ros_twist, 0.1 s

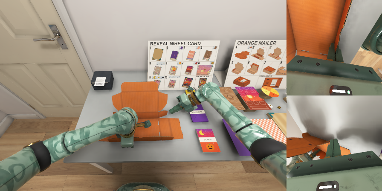R 497 -161 28, -7 69 -72, 1 -72 -69, 0. L 340 64 17, 0 0 -100, -100 -3 0, 2. Base. Head 0 51. Camera 152 0 591, 63 0 -78, 0 -100 0

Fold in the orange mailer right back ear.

right_twist: {linear: {x: -0.054, y: 0.080, z: -0.017}, angular: {x: 0.00, y: 0.00, z: 0.00}}
right_gripper: {position: 0.005}
left_twist: {linear: {x: 0.000, y: 0.000, z: 0.000}, angular: {x: 0.00, y: 0.00, z: 0.00}}
left_gripper: {position: 0.000}
cmd_vel: {linear: {x: 0.000, y: 0.000}, angular: {z: 0.00}}
head: {pan: 0.00, tilt: 0.00}
